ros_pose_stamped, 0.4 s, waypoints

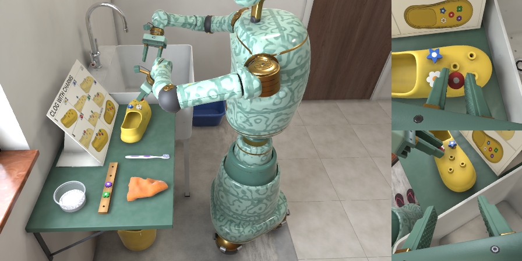R 507 -248 213, 22 63 -74, 95 -32 0, 60. L 540 -56 131, 54 -21 -82, -35 -94 1, 23. Base. Camera 303 1149 939, -1 -77 -64, -100 1 0
right_pose: {position: {x: 0.5072, y: -0.2482, z: 0.2134}, orientation: {x: -0.758, y: -0.545, z: -0.293, w: 0.208}}
right_gripper: {position: 0.0597}
left_pose: {position: {x: 0.5396, y: -0.0557, z: 0.1305}, orientation: {x: 0.938, y: -0.169, z: 0.297, w: 0.058}}
left_gripper: {position: 0.0233}
base: {forward: 0.0000, left: 0.0000, turn_left: 0.000}

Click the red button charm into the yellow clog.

right_pose: {position: {x: 0.5071, y: -0.2481, z: 0.2134}, orientation: {x: -0.758, y: -0.545, z: -0.293, w: 0.208}}
left_pose: {position: {x: 0.5583, y: -0.0605, z: 0.1211}, orientation: {x: 0.938, y: -0.168, z: 0.297, w: 0.058}}
left_gripper: {position: 0.0000}
